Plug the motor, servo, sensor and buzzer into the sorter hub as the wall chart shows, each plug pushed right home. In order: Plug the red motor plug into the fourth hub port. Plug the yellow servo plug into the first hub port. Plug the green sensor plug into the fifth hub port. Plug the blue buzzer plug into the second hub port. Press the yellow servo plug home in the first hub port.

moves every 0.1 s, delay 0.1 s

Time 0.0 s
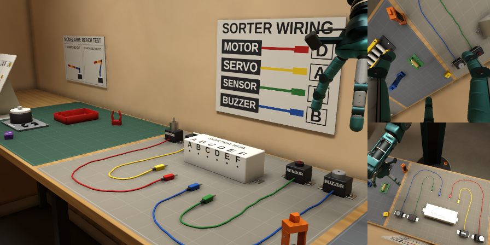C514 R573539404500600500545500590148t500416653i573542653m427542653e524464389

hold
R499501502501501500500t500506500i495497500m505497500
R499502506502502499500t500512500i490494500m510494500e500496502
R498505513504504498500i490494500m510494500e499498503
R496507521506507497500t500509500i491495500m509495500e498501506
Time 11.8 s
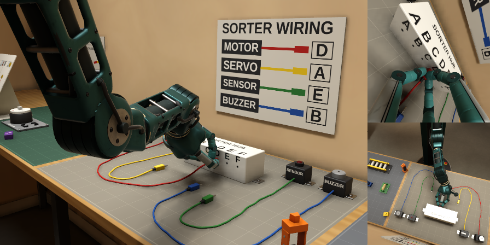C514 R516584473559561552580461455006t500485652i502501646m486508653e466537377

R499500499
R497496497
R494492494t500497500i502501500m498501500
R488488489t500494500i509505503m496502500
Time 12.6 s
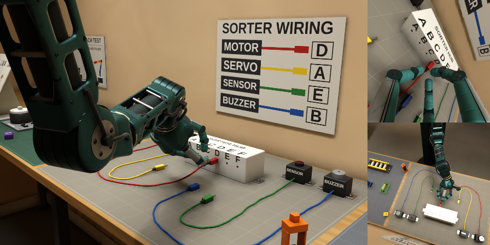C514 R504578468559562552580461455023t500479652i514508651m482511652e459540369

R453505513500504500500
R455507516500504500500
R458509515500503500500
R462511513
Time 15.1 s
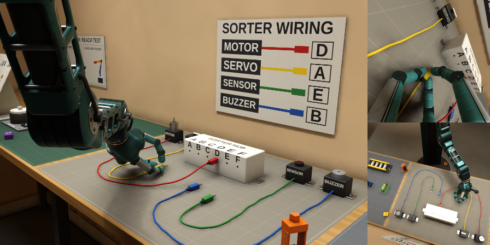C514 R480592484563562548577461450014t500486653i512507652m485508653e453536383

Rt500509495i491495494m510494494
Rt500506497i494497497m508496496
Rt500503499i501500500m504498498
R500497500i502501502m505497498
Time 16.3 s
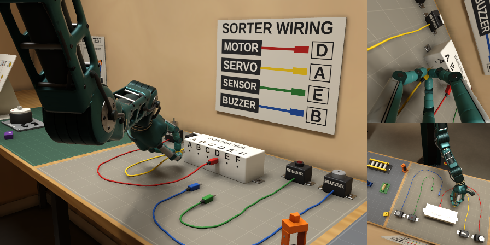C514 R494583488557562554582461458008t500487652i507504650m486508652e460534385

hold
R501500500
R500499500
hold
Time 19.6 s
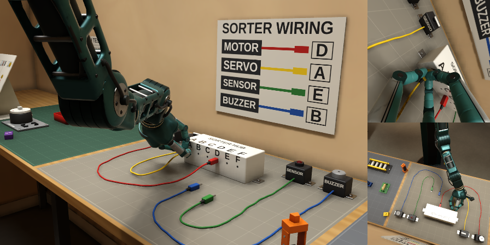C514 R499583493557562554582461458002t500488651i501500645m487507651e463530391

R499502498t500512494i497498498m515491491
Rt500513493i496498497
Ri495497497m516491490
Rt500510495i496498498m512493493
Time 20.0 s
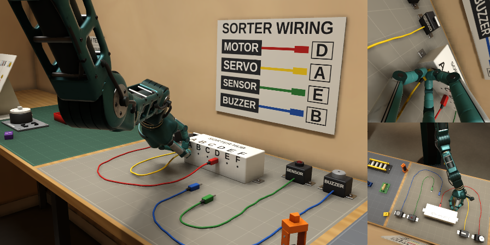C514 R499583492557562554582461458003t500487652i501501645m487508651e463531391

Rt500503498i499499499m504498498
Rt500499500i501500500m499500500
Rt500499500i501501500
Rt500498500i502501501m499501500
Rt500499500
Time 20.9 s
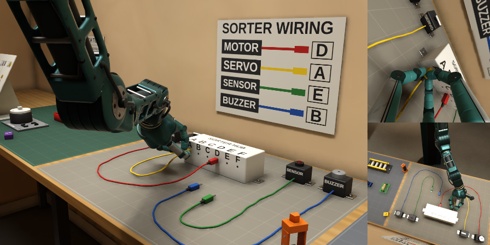C514 R497583491557563553582461458008t500484652i503502646m485509652e462531390

R482485475i511506505m496503500
R489491462i511507505m498501500
R500498451500499499500t500498500i508505503
R509503446i505503502
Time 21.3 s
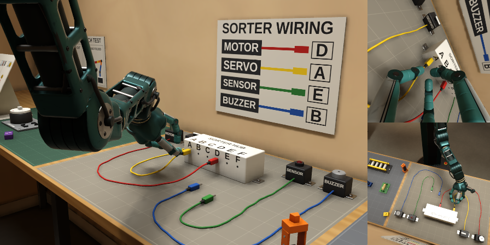C514 R491578481557563554582462458021t500480652i512507650m481511652e458537379

R512504446501499500500i503502501
R513505446i502501501
R513506447500499499500m500500501
R512507449
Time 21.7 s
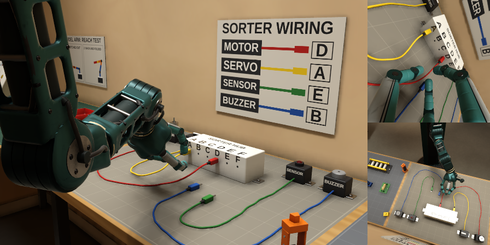C514 R496579458555562555583462459025t500479652i517510652m482511652e455542358

R511508452
R511510456
R510511461
R507509471
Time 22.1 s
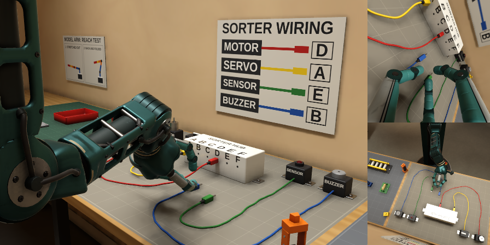C514 R500583437555562556583461460026t500479652i518510652m481511653e447542343

R504506481
R502503491
hold
hold
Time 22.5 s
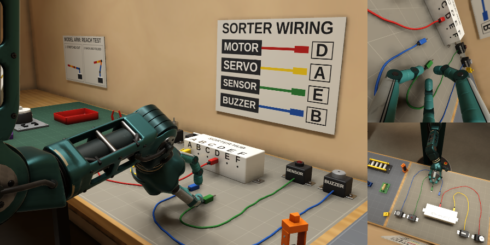C514 R502585428556562556583461460026t500479652i518510652m482511653e443542338

hold
R505502505
R510505510
R515508514
R516510516500501500500
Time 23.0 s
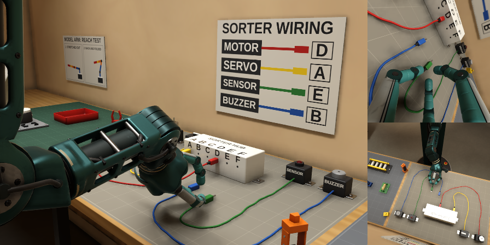C514 R505587431556562555583461460026t500479652i518510652m482511653e446542342

R513510513
R507510507t500502500i498499500m503498499
R502507502t500504500i496498500m505497499
R500503500t500504500m505497500
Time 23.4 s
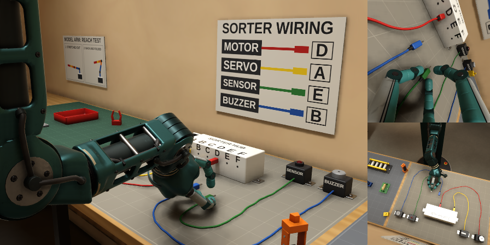C514 R509591435556562555583461459025t500479652i518510652m482510653e449543346

R500502500t500504500i496498500m504498500
R500502500t500504500i496498500m504498500
R500502500t500502500i499499500m501499500
Rt500502499i496498498m505497497
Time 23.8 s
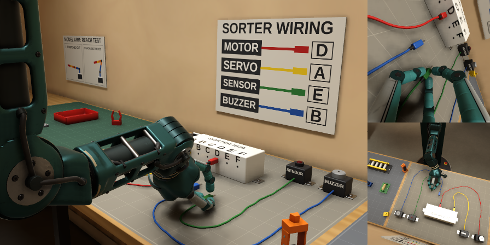C514 R509592435556562555582461459015t500484652i513508652m486508653e449543346

R500501500500500500500t500505497i493496495m510494494
Rt500508496i490494494m513493493
Rt500507496m511494494
R501496502t500506497i498499499m508495496
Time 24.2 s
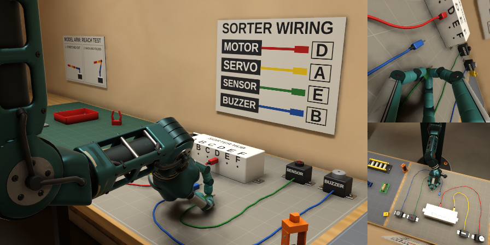C514 R509592435556561555583461459007t500485652i505503648m488507652e449543346

R502490505t500505498i502501502m507496497
R501482515
R500478527500501500500t500504499i503502502m506497498
R500482539500502500500m506497497
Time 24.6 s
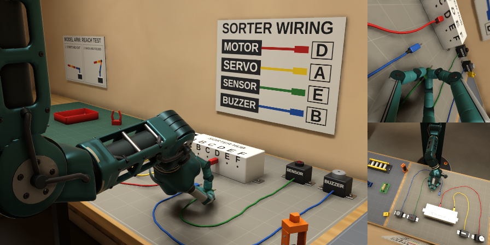C514 R510588438556562555582461459007t500485652i505503648m488507652e451543348

R501489546500503500500
R507496543t500505498
R516499535500501501500t500506497i498499499m507495496
R519501524t500508496i497498498m509495495
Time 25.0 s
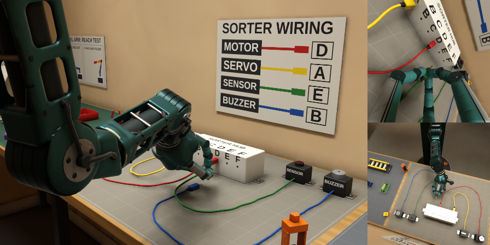C514 R512583457559562553581460456009t500485652i507504649m488507652e460541364

R516501515t500509496i495497497m510494494
R509501508t500506497i499499499m508495496
Rt500504498i503501501m505497497
R500499500
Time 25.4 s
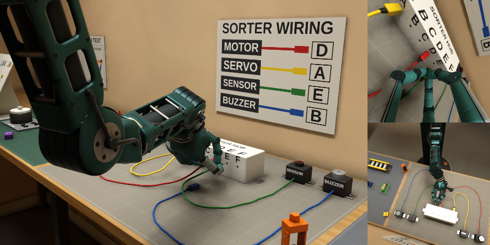C514 R518584463558562553581461456005t500485652i504502647m488507652e464539369

hold
Ri501501501
hold
R501501501
R502501502
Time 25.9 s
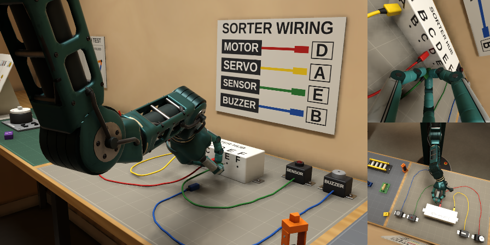C514 R518583463558562553581461456009t500485652i507504649m488507652e464539369

R504500503
R504500504
R505500505
hold
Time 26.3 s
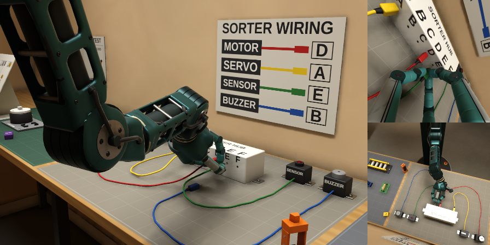C514 R519584465558562553581461456009t500485652i507504649m488507652e465539371

R502500501
Rt500505498i499499500m506495497
Rm506496497
Rt500506497i498499499m508495496
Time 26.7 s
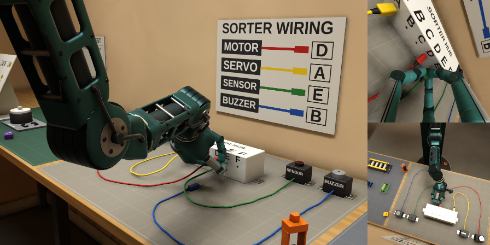C514 R520584465558562553581461456008t500485652i507504649m488507652e465538371

R501500501t500512494i491495494m515491491
Rt500519489i484490487m523486484
R502500502t500523486i480488483m528483478
R503501502t500525485i481489484m530482476
R505502504m530482476
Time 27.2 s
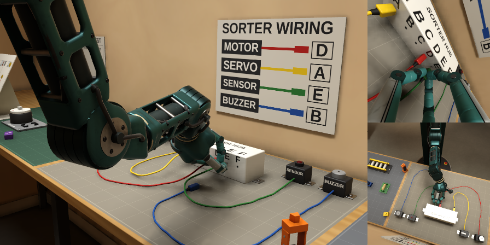C514 R520583465558562553581461456003t500486651i502501646m489507651e466538372

R507502507t500524485i483490487m530482476
R509502509m530482476
R510501509
R511501509i485491488m530481476
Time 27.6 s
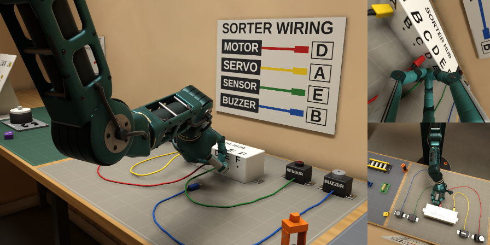C514 R521584466558562553581461456002t500486651i501501645m489507651e467538373

R510502509i486492489m530481476
R508502507i484491486m531482475
hold
hold
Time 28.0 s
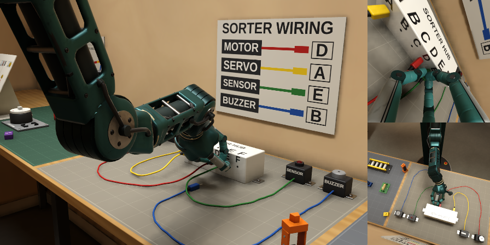C514 R522583467558563553581462457001t500486651i500500644m489507651e468537375

R504502503t500522487i486492489m528484478
R500502500t500519490i490494493m525486482
R499502498t500516491i492495494m522487484
R498502497t500515492i494496495m520488486
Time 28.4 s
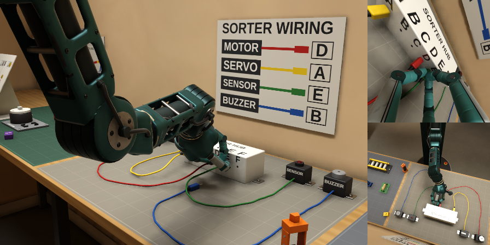C514 R522583467558562553581461456001t500486651i500500644m489507651e468537374

Rt500514493i495497497m519489488
Rt500513494m518490489
Rt500512494i496498498m517490490
Ri497498498
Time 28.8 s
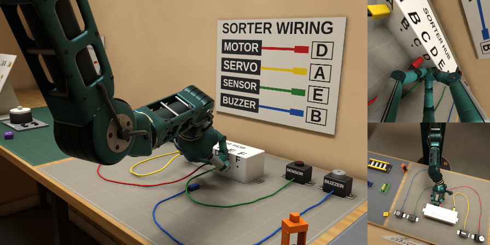C514 R522583467558562553581461456002t500486652i500500645m488507652e467538373

Rt500509496i498499499m513493493
Rt500503499i499500500m504497498
Rt500499500i501500500m499500500
Rt500499500i501501500
Rt500499499i502501500m499501499
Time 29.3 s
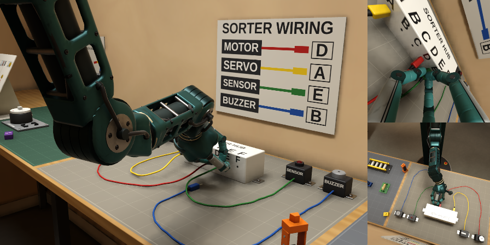C514 R522583467558562553581461456004t500484652i500500645m487507652e467538373

hold
R499500499
R496496497
R492491492t500498500i502501500m498501500
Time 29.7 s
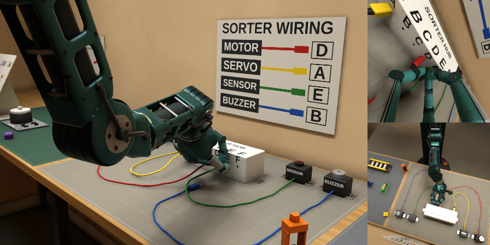C514 R521584466558562553581461456007t500483652i502501645m486508652e467538373

R483487484t500496500i503502500m497502500
R474486477i505503501m496502500
R465493471500502499500t500498501i509505505m497502501
R460503468500503499500i510506506
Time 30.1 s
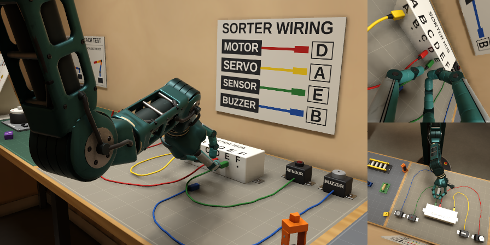C514 R513579459558562553581461456014t500479652i506503646m484510652e461540366

R460512470500503499500i510506506
R465515474i507504503
R476514482501501500500
R486511489
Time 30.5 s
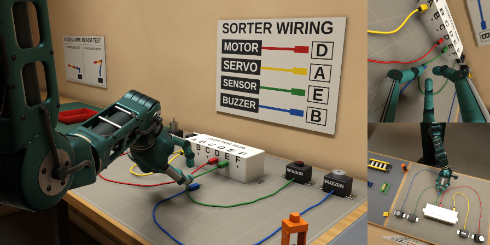C514 R496584446561561551579461453024t500479653i517510652m482510652e451543348

R494507495i501501501
hold
hold
R500504501499500500500t500503500i497499500m502499500
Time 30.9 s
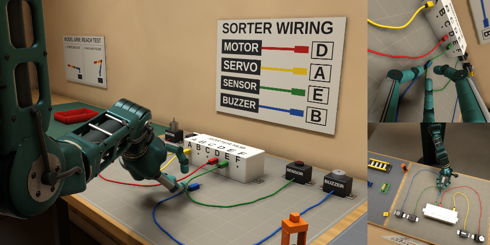C514 R495585445561561551579461453025t500479653i518510653m482510652e450543346

R501508501t500505500i495497500m504497500
R501511501t500505500
R501512500t500502499i497498499m502499499
R501511500t500505498i493496497m507496497
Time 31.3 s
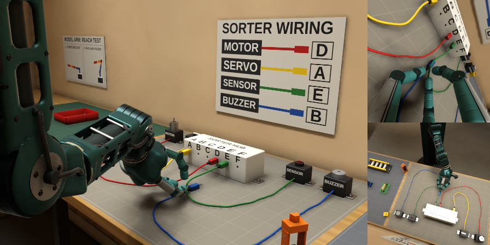C514 R495589445561562550579460453016t500484653i514508653m486508653e450543346

R501509500t500504500i497498500m504498500
R501506501i497498501
Rt500503501i498499501m502499501
Rt500504500i496498500m503498500
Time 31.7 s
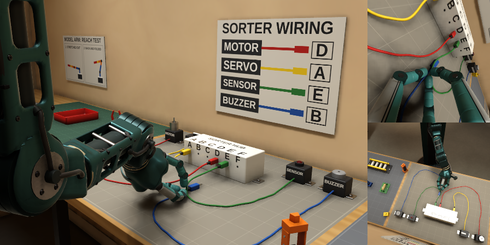C514 R495592445561561550579460453007t500489652i510506653m489506652e450543347

Rt500504500i495497499m504498500
R500501500t500504500i495497500m504498500
Rt500504500m504498500
Rt500505500i495497500m505497500
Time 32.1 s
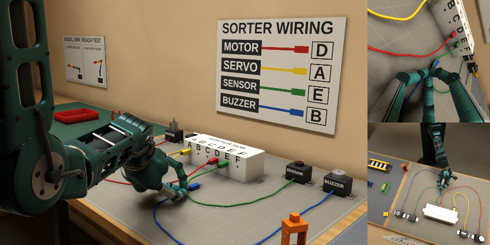C514 R495592445561562550579460453001t500492653i507504653m492505653e451543347

Rt500506499i494496499m506497499
R500501500t500507499m507496499
R498502498t500505498i494496497m505497497
R494502496t500509496i489493493m510494494
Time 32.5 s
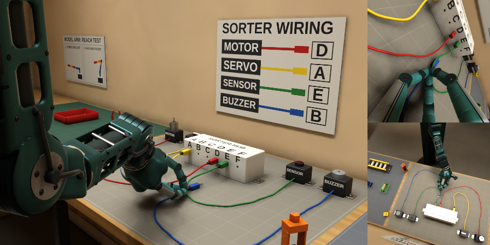C514 R495592445561561550579460453000t500493655i507504655m493504655e450543347

R488502493t500513493i484491490m515491491
R483502491t500514493i482490489m517490490
R479501489t500513493m516491490
R478501487
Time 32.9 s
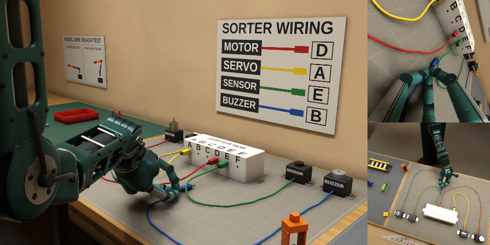C514 R490592443561561550579460453000t500494654i506504655m494504654e449543343

R481501489
R486501492
R492501496
hold
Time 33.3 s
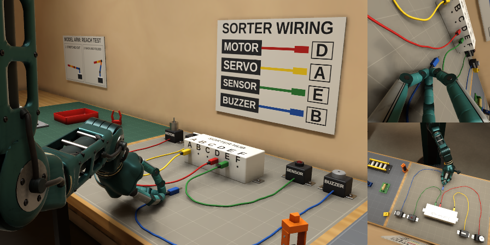C514 R483592438561561550579460453000t500494654i506503655m494504654e449542337

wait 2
R499499500t500510494i485492490m513492491
R499497500t500500497i496498495m503498495
R500494500t500488499i508505497m492505498
R500492501500499500500t500486500i512507498m488507499
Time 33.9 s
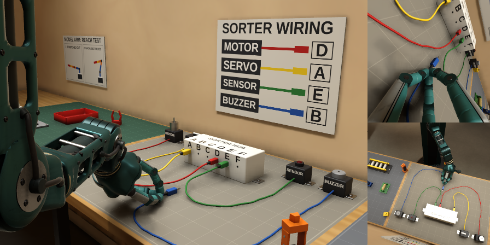C514 R482592438561562550579460453000t500493654i506504654m493504654e449542337

R500490501t500486500m488507500
R500489501t500494500m492504501
R499489501
R499491501500499500500
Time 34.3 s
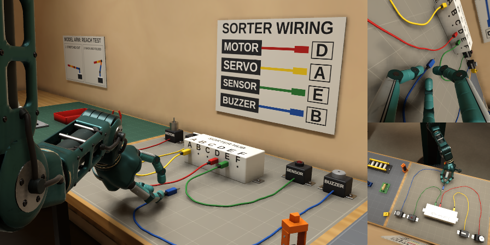C514 R482588439560562551579460454025t500478653i517510652m482510652e449542337

R499494501
hold
hold
hold
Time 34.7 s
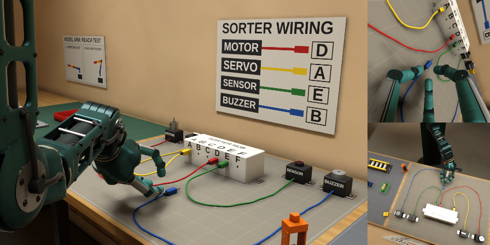C514 R482585439560562551580461455026t500479653i518510652m481511653e449542337

R505503504
R510506509
R515508513
R516510514
